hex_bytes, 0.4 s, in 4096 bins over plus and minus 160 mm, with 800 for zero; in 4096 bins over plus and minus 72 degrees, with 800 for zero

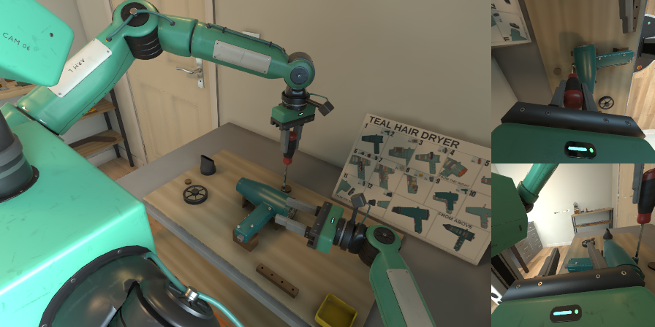R 104 475 472, -87 0 49, 49 1 87, 56. L 129 408 656, 1 100 0, -84 0 -54, 29. Base. Camera 651, 1 58 81, 100 -2 0

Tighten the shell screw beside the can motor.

8008008008008008007D07F481F80E7F9801D2CFFC800800800
